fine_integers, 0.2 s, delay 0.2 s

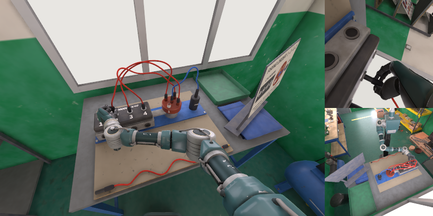R 584 257 177, 95 -14 -26, 16 99 2, 12, tips 14 34 124, 24 61 124, 5 60 124, -10 43 56, -22 41 51. Base. Camera 133 -1 681, 67 0 -74, -1 -100 0
58375,25709,17676,1612,18279,-877,1192,1434,3396,12404,2373,6147,12431,544,6028,12450,-1019,4269,5590,-2182,4142,5076,0,0,0

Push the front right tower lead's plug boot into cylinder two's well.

58378,25762,16595,1609,18279,-875,0,1600,3933,12286,2329,5978,12376,653,5659,12313,-1058,4220,5564,-2124,4101,5154,-2,-1,-1
